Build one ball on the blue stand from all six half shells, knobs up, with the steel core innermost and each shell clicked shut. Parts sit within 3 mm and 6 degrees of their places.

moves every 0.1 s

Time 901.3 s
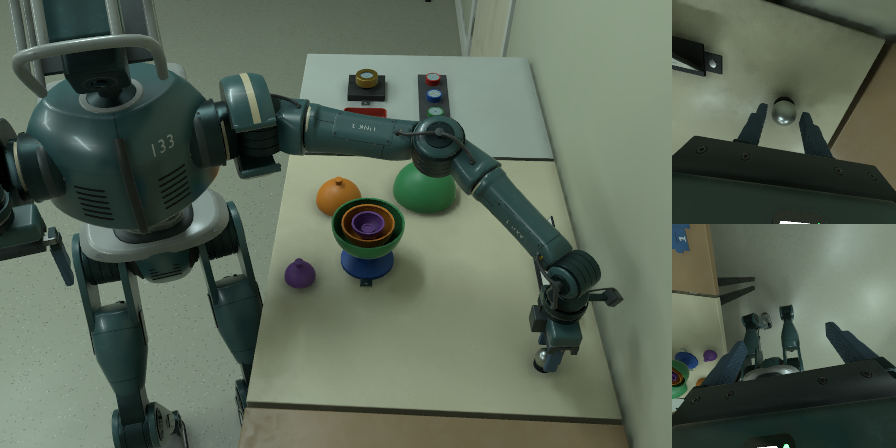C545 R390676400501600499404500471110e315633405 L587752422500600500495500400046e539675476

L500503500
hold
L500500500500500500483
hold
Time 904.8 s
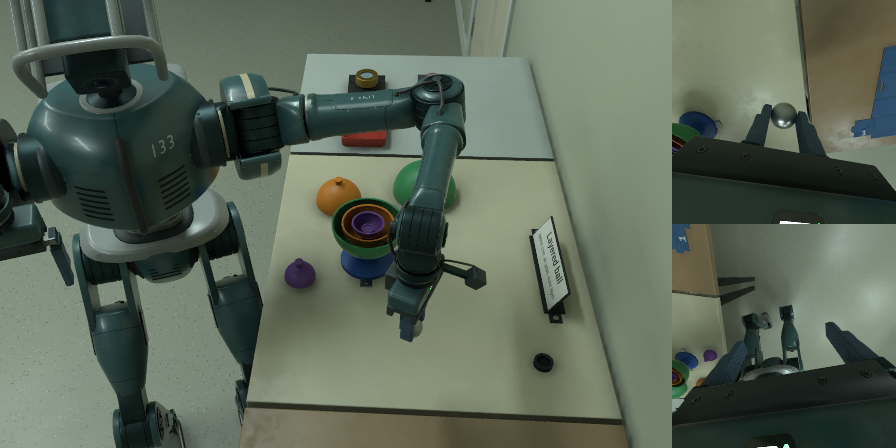C545 R390676400501600499404500471110e315634405 L525718415500600500453500412035e539662488

B498499504
L500500500 B493494515
B485488530
B478482545
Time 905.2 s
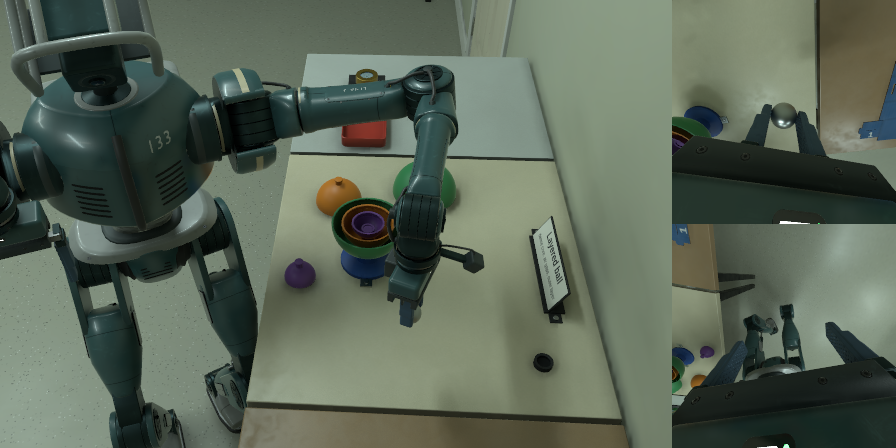C545 R391676402500600499406500465110e315634403 L525718425500600500459500409035e536662496

B473477557
B470473566
B469471570
B469471569
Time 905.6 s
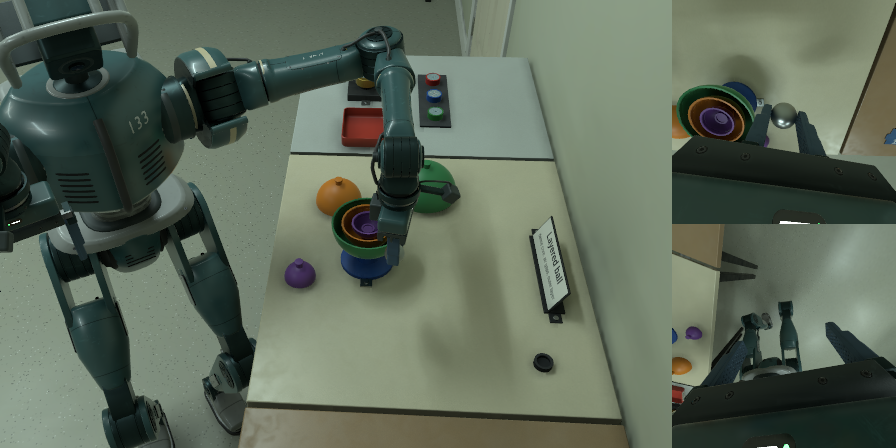C545 R393676410501600499415500447110e318634396 L519718459500600500478500402035e517662530

B471473564
B474477555
B480483544
B486489530
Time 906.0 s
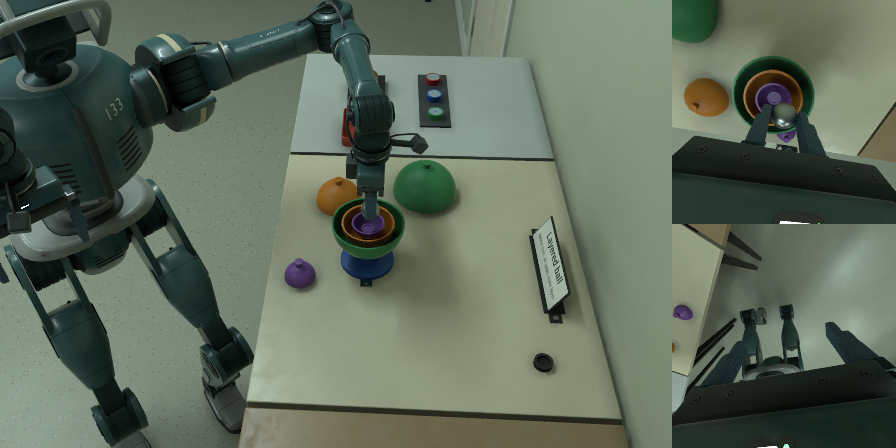C545 R392676416501600499424500435110e322634390 L510718484500600500493500400035e495662556

B494495514
hold
hold
hold
